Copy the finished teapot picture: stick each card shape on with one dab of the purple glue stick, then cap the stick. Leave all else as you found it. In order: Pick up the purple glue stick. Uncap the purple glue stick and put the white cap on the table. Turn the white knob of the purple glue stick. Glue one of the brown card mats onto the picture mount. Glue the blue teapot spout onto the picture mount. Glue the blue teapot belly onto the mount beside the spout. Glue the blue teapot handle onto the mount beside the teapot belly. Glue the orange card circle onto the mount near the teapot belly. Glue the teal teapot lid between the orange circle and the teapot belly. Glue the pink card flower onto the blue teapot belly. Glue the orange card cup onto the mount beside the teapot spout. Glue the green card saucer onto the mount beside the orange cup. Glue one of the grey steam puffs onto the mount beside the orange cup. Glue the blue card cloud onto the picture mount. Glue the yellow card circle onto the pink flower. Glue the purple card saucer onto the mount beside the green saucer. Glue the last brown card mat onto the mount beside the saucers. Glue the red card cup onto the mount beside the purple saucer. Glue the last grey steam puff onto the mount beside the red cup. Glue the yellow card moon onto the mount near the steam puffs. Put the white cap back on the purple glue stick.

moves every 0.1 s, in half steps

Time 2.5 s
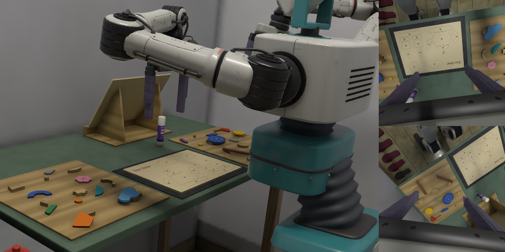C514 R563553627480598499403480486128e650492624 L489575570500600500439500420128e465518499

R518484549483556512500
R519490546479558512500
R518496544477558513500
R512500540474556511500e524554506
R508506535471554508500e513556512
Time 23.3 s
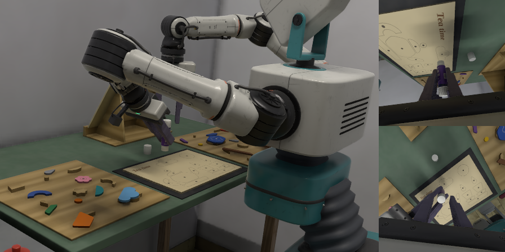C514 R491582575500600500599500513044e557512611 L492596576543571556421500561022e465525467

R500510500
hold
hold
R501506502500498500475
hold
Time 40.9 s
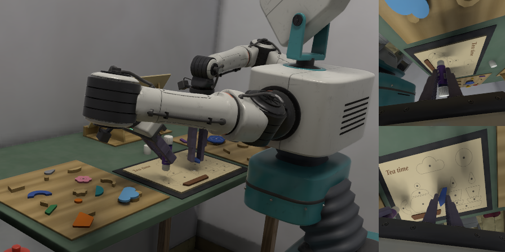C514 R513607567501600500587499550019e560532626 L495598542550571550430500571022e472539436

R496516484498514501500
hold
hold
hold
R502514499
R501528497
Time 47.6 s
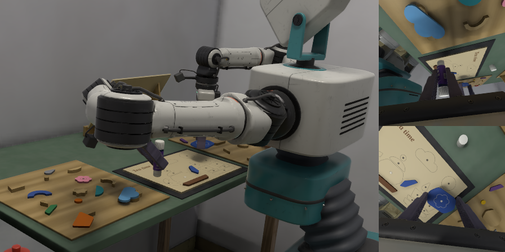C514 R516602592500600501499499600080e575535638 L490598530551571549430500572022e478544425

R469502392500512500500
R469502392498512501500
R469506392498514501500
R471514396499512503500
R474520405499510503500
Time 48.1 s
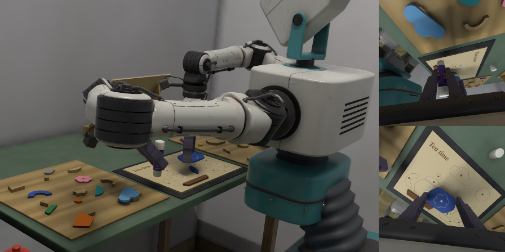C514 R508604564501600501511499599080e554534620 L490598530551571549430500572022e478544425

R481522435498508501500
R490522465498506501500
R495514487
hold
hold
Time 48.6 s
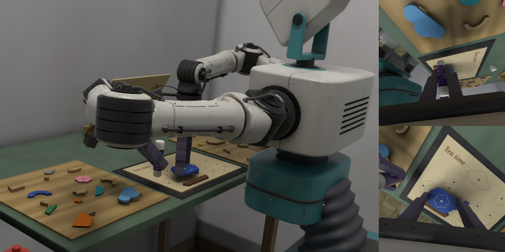C514 R504608552500600500516500599080e548536613 L490598530551571549430500572022e478544425

hold
R503516501
R503530501
R503528501
R502518499
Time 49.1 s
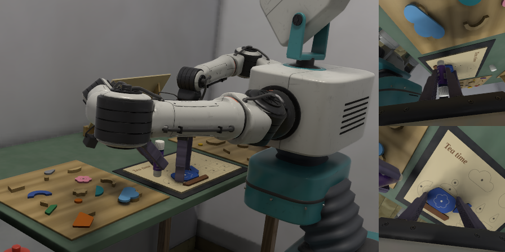C514 R505614552500600500516500599080e547538613 L490598530551571549430500572022e478544425

hold
R500504500
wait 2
R500502500500498500510
R500500500500498500507
hold
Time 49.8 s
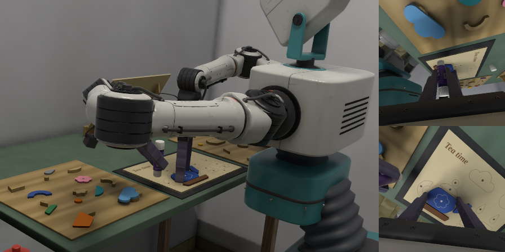C514 R505614552500600500515500599080e547538613 L490598530551571549430500572022e478544425

hold
R500496500
R500490500
R498474501
R500462500
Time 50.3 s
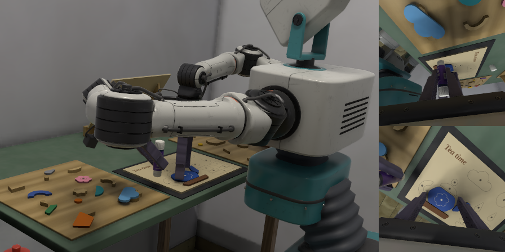C514 R505610552500600500515500599087e548537613 L490598530551571549430500572022e478544425

R500472500
hold
R500500500
hold
R501500502500498500460 L501500502
R500492513494488506460 L502498512500498500500
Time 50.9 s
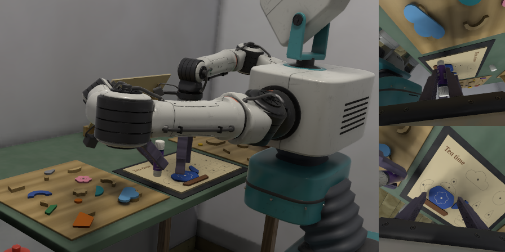C514 R505607552500600500515500599087e548535613 L490598530551571549430500572022e478544425

R501478525486476514460 L506496528500496500500
R499456543475454524500 L513494553500496500500
R499434556469436537469 L516494573500494500500e465466557
R500420564468428548500 L515494584500492500500
R500414564474426556500 L516490586500490500500
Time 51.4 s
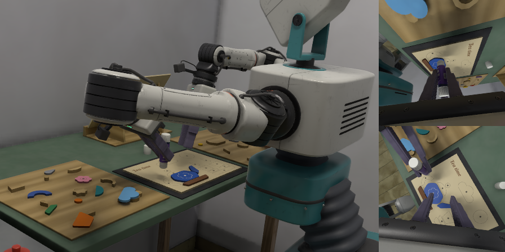C514 R505595563481595476473518594047e572541637 L493597543549571551427500569022e471537438

R493414564478430563500 L517492583500490500500
R487420558483438564500 L517492583502492499500
R475468520490456548500 L517492581502492499500
R462524478495476527500 L515492576500492500500
R467540467498490511500e481524494 L510494558503494501500
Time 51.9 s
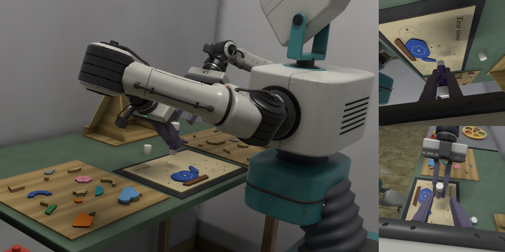C514 R499581573457571445421501562045e591555645 L498595568544571554422501562022e465529459

R481528477 L507496536503496501500
R491512488 L504496516
L499498504
R500502500
hold
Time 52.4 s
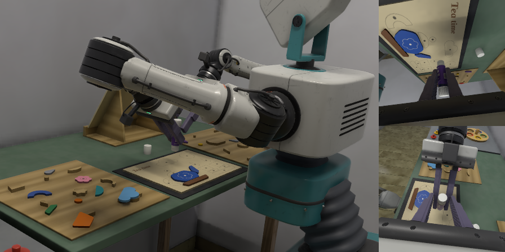C514 R497585570457571444421500561045e589556645 L499594574543571556421500561022e464528463

R500500500500500500460
R500500500500500500460
R500500500500500500460
hold
R500500500500500500473
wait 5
L500500500500500500540
L500500500500500500540
L500500500500500500540
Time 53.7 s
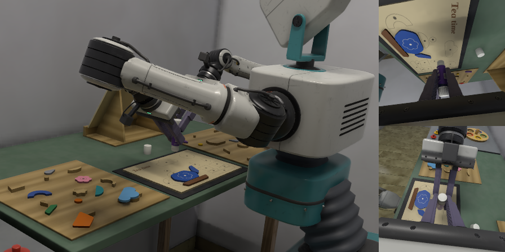C514 R497585570457571444421500561023e589556645 L499594573543571556421500561022e464529463

L500500500500500500540
L500500500500500500540
L500500500500500500525
hold
hold
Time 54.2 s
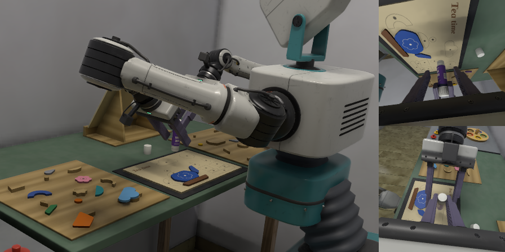C514 R497585570457571444421500561023e589556645 L499594573543571556421500561066e464529463

L499496496
L494488489
L484476478501504502500e506490476
L467462461502510510500e510490458
R502502493 L450464444504522524500e512498451
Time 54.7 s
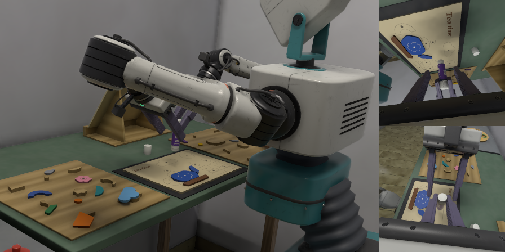C514 R497585570457571444421499561023e589556645 L494588567542573554425494565066e466527457

R500504481500498500500 L432482429506540540500
R499508462500496500500 L418502421505554549500
R498512441498492501500 L411518419504562552500
R496512425498490501500 L409526418503564550500
R495514417498490501500 L409530420501566549500
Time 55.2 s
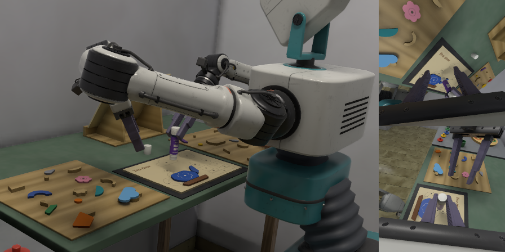C514 R496587555460570441417500556023e581557642 L470590545531587539478466592066e468531446

R497514414498490501500 L409530420499568545500e505506485
R498512418497492503500 L409530420496568542500e504506488
R499510432497492503500 L411528419495570540500e503506490
R498508454498494501500 L411528419492572537500
R499506475 L409526418489572534500
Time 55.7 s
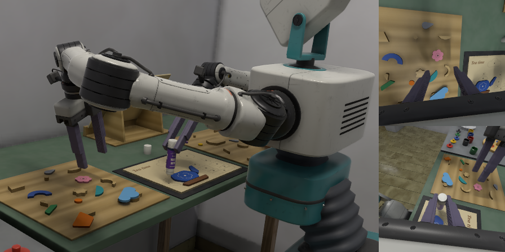C514 R495591537464569437413500550023e569558635 L445598523516597520552475582066e469533443

L409528420487574530500
L413530423487574528500
L418534426485570524500
L431534438485560518500e498500505
L456530461488542513500e498498505
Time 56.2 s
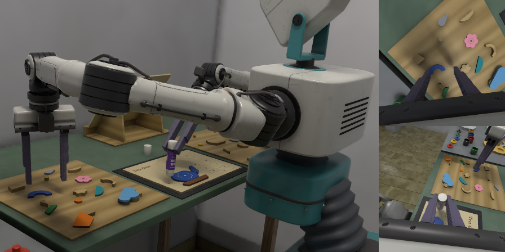C514 R495591536464569437413500550023e568559635 L424606504502600502593497536066e469536442

L476520481492524507500
R500500500 L491510493497510503500
hold
hold
hold
hold
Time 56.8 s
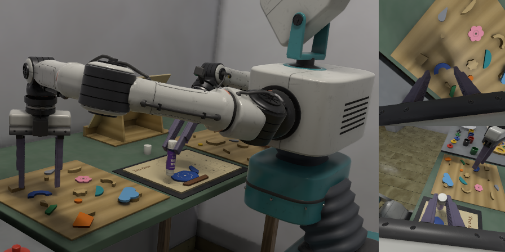C514 R495591536464569437413500550023e568558635 L422608502500600500596500529066e468536443

R497518499 L503516501
R497534499500498500500 L503530501
R498532501 L500530500
R501522502 L500518500
R500510500 L500510500
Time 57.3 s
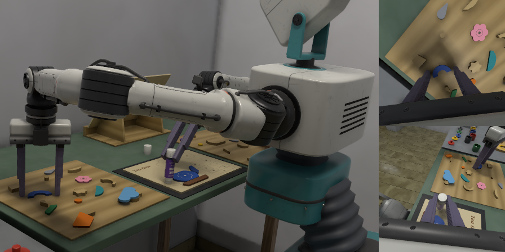C514 R495597536464568436413500549023e569562634 L422614502500600500596500529066e468538443

hold
hold
hold
L500500500500500500483
hold
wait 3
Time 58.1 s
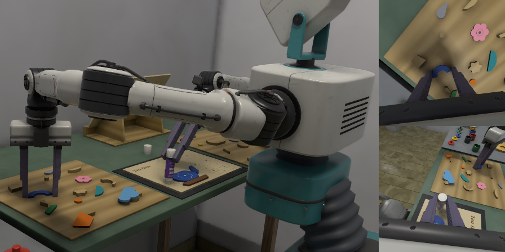C514 R495597536464568436413500549023e569562634 L422614502500600500596500529055e468538443

hold
R500498500 L498494501
R500486500 L498482501500500500494
R512468517 L513464506500488500500
R536454547 L537446519500466500500
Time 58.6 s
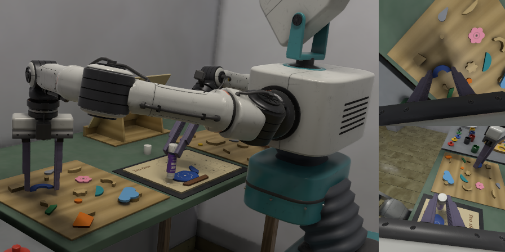C514 R497592539464569437413500549023e570560635 L424609503500600500593500536053e468537443

R556460571498500501500 L563450533500448500500
R565484585 L587472545499436498500
R557500575 L598492552499430498500e501482508
R541504553 L603498554499430498500e498480513
R524502530 L602500552501428497500e496478523
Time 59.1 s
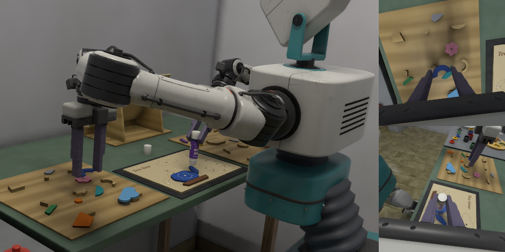C514 R511589557464568436413500549023e592560645 L449603516499600499554501584053e469532443

L602502552501428497500
L603502554501428497500
R500500500 L603502554501428497500
L603502554501428497500
L600502553499428498500e495460570
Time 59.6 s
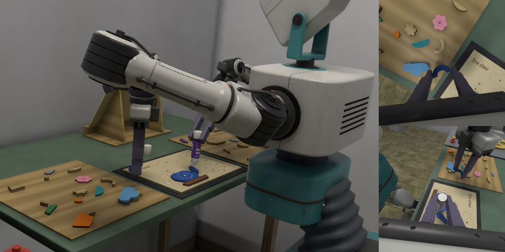C514 R512589558464568436413500549023e594560645 L478603531500600500489500599053e467525456

L598506552499428498500
L594514549500430500500
L576520540502444499500
L547522525501462497500
L522518513501478497500
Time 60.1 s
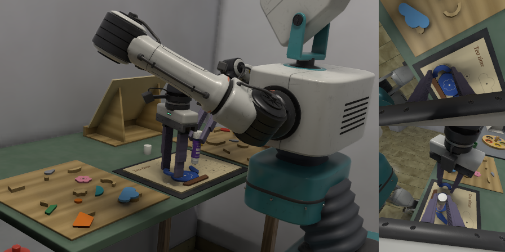C514 R512589558464568436413500549023e594560645 L498608541500600499442501581053e467517476

L506510504
hold
hold
hold
L500514500
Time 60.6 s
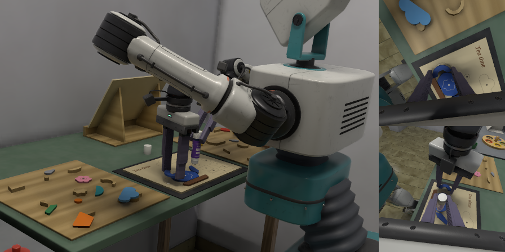C514 R512588558464568436413500549023e594560645 L498609541500600500441500580053e467517477

L500528500500498500500
L498528501
L498518501
R500500500 L500508500
hold
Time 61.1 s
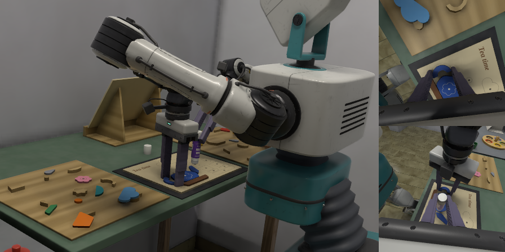C514 R512589558464568436413500549023e594560645 L498614541500600500440500580053e466520478

hold
L502502499500500500510
R498500501 L500500500500500500507
R490500502
R477502502
R460504502 L500496500
R444506503 L500492500
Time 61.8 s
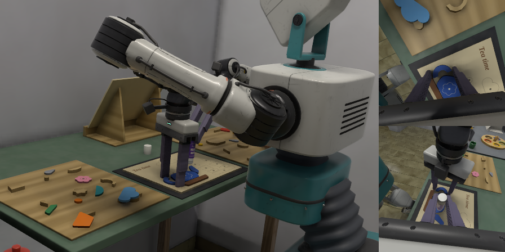C514 R507589558464568436413500549023e590561644 L498614541500600500440500580060e466520478

R437506504 L500482500
R440504505 L496472495
R456504503 L472460476500492500500
R473502501 L442454453500484500500
R487500500 L421468435500480500500e509510395
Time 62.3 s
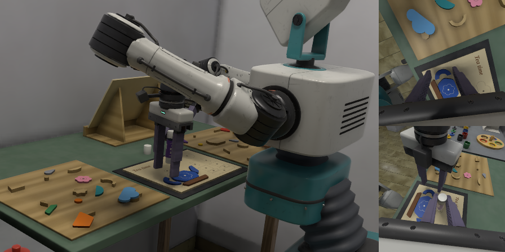C514 R493590559464568436413500549023e580562641 L491605536500600500435500576060e467518467

L409488425500478500500e512526392
L405498420500478500500e516536398
L402502418498476501500
L400502419499476503500
L403504420499478503500e520552433
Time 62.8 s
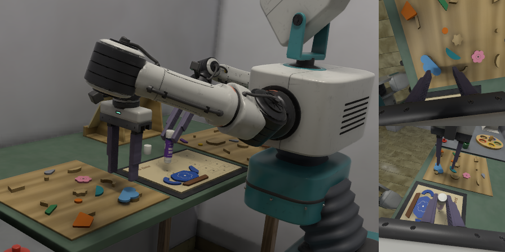C514 R493590559464568436413500549023e580562640 L465603514501600501420500560060e472528439

L406510423498478501500
L415516429498478501500
L439522448497484503500
L464524471497490503500
L483516489
